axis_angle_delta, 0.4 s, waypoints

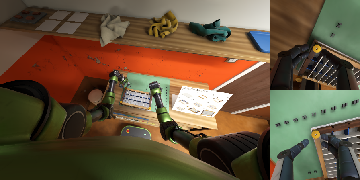R 556 -92 913, -2 0 -100, -98 18 2, 33, tips 0 -25 146, 12 24 147, -12 24 147. L 568 214 910, -1 1 -100, 33 -95 -1, 33, tips 0 26 146, 12 -24 147, -12 -24 147. Base. Camera 97 12 1789, 45 8 -89, 18 -98 0

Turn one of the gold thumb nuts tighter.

right position: 0.3 0.0 0.1; rotation: 0.01 -0.07 1.00 19.3; gripper: 3.3; thumb: 0.0 0.0 0.0; index: 0.0 0.0 0.0; middle: 0.0 0.0 0.0
left position: 0.4 0.0 0.3; rotation: 0.00 -0.01 1.00 55.5; gripper: 3.3; thumb: 0.0 0.0 0.0; index: 0.0 0.0 0.0; middle: 0.0 0.0 0.0
base: 0.0 0.0 0.0
